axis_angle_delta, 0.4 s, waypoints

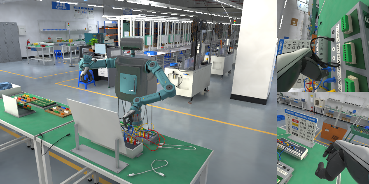R 521 -99 383, -12 45 -88, 99 -1 -14, 11, tips 17 29 106, 17 66 107, 6 44 74. L 491 284 74, 37 44 -82, -81 58 -5, 0, tips 15 -36 124, 16 -56 125, 6 -45 63. Base. Camera 1742 1244 832, -79 -55 -28, -57 82 1

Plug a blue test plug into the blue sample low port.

right position: 0.0 0.0 0.0; gripper: 1.1; thumb: 0.0 0.0 0.0; index: 0.0 0.0 0.0; middle: 0.0 0.0 0.0
left position: -0.1 -0.1 -0.6; thumb: 0.4 -2.3 -1.0; index: 0.5 2.5 -1.2; middle: 0.0 0.0 0.0
base: 0.0 0.0 0.0
